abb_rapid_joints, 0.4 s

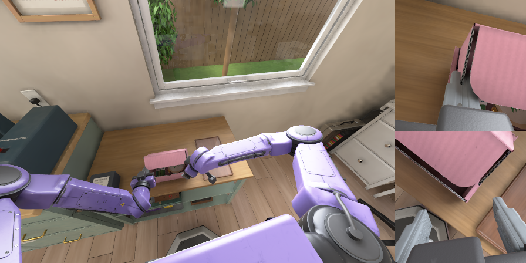R joints 78 44 80 128 -107 -82 70, 423 -64 149, 37 18 -91, 68 -72 13, 82. L joints 97 30 33 123 -158 -94 165, 494 146 120, 91 -5 -42, -5 -100 2, 2. Torso joints 756. Base. Camera 126 -21 751, 64 -18 -74, -26 -96 0
T_ROB_R: MoveAbsJ [78.3,44.5,79.9,127.7,-106.9,-81.9,69.7], vmax, fine, tool0;
T_ROB_R: g_MoveTo 81.8;
T_ROB_L: MoveAbsJ [97.1,30.2,33.5,123.2,-158.0,-93.6,165.2], vmax, fine, tool0;
T_ROB_L: g_MoveTo 1.7;
Set_torso [756.4];
Set_base [0.0,0.0,0.0];

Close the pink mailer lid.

T_ROB_R: MoveAbsJ [88.8,41.3,86.5,118.8,-73.1,-90.8,43.6], vmax, fine, tool0;
T_ROB_L: MoveAbsJ [97.0,30.1,33.4,123.0,-158.0,-93.2,165.2], vmax, fine, tool0;
T_ROB_L: g_MoveTo 0.0;
Set_torso [758.0];
